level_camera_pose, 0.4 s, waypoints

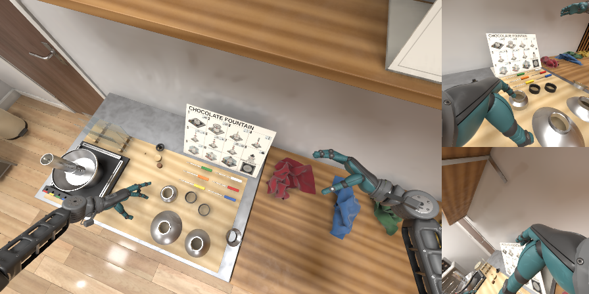R 308 559 141, -94 34 -1, -2 -1 100, 96, tips 15 -12 123, 21 106 124, 4 106 125, -13 107 122. L -364 855 62, 48 82 -31, -55 0 -84, 96, tips 22 1 124, 21 -97 126, 4 -153 102, -14 -87 97. Base. Head 0 68. Camera 984, 0 93 37, 100 0 0
R577640285406534499498499600096t500500500i500500500m500500500r500500500 L409714266548582469445500416096t500500500i500500500m500500500r500500500 B500500500 E500500

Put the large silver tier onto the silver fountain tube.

L429723249546573449426500433096t500501500m500501501r500495505 E499500
